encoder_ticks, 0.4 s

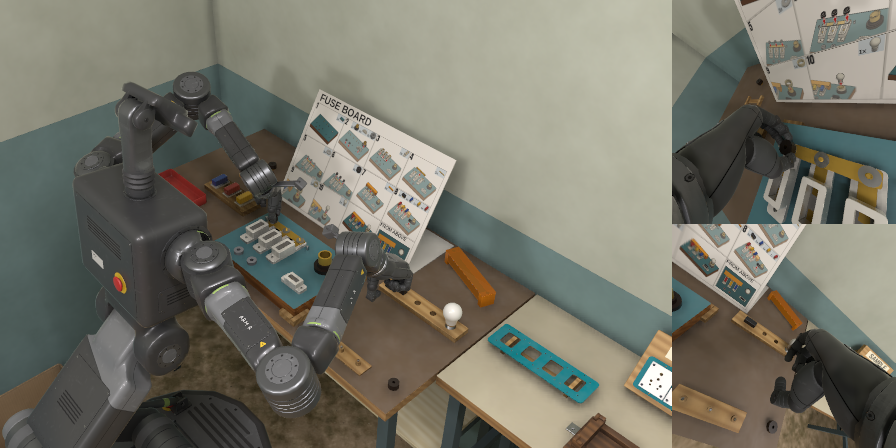R joints 102 104 -80 130 82 -70 28, 359 -416 172, 0 0 -100, 100 0 0, 15, tips 18 25 107, 17 68 108, 6 43 74, -10 40 66, -21 39 60. L joints 111 16 -110 116 73 -99 143, 428 69 74, 0 0 -100, -72 -70 0, 19, tips 15 -29 124, 24 -62 125, 6 -64 125, -10 -40 65, -21 -39 58. Torso joints 223. Base. Camera -507 -1193 1272, 53 58 -62, 74 -67 1
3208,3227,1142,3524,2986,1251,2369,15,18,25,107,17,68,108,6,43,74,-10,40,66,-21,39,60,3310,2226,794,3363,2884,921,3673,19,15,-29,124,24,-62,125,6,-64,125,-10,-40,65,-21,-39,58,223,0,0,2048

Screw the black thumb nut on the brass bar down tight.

3209,3226,1144,3525,2987,1248,2370,16,18,26,107,17,68,108,6,43,74,-10,40,65,-21,39,59,3355,2369,739,3496,2691,1173,3303,3,16,-42,120,23,-54,123,6,-57,123,-10,-40,61,-20,-40,55,222,0,0,2048
